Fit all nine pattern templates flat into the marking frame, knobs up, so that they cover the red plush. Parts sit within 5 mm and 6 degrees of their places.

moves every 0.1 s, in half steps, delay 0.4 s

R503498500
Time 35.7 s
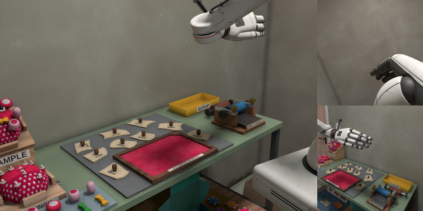C520 R571539569510539592594467504136t521485675i530648677m506649678r482650673l460647646e609484450

hold
Ri501500500m501500500r500485502l500497502
Ri503500500m502500500r501441491l502469509
Rm503500500r502417458l509424494
Ri502501500r503433425l510416454
Rr502471437l506449436
Rl501487453
Rr501500493l500501482
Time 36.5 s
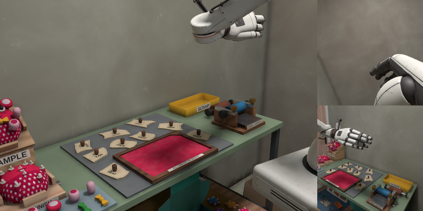C520 R571539569510539592594467504136t521485675i533648677m508649678r483585659l464605654e609484450

Ri501499500r500501497l501501493
R497500500497500500500t500506502i501494501m500494500l501501495
R492498501493498502500t500511501i500490500m500488500
R480496501486494501500t500511501i500494499m500488500
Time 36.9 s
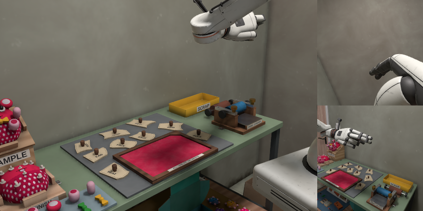C520 R571539569510539592594467504136t521484675i533648677m509649678r486556596l469554589e609484450

R472494502480492501500t500511500i500496498m500488500
R464496506475490502500t500511500i500493499m500488500
R457498508470486501500t500511500i500489500m500488500
R452500506466482500500t500511500i500489500m500488500
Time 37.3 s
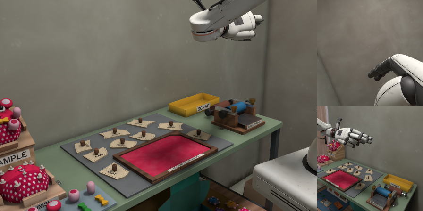C520 R570539569508542590594468506124t522493677i533636680m509640678r486557594l470555585e609484450

R452500506467482501500t500511500i500488500m500488500
R452502509469480500500t500510500i500489500m500488500
R452506509472478499500t500509500i500489500m500488500
R454508508472476499500t500509500i500488500m500488500
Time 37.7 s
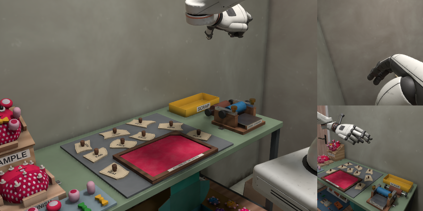C520 R560539570501560580593471521097t522507677i533626678m509624678r486557594l470555585e609484449

R454510508472474499500t500509500i500488500m500488500
R452512509473472501500t500510500i500488500m500488500
R452514509475472502500t500510500i500487500m500494500
R452516509477472502500t500510500i500494500m500495500
